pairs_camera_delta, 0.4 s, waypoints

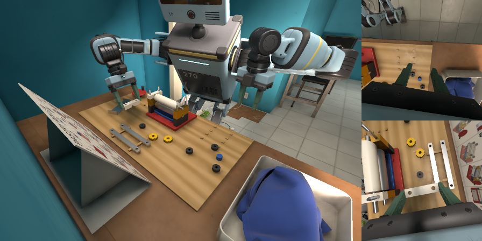R -219 -79 741, 31 91 29, -63 42 -65, 79. L 244 -63 622, -1 83 55, 62 44 -65, 48. Base. Camera 470, 2 -83 -55

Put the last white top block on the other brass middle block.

R: position x=+151 y=-33 z=-30 rotation rx=-0.2 ry=+1.1 rz=+0.7 grip=-6 | L: position x=+0 y=+0 z=+0 | base forward=+0 left=+0 turn_left=+0.0
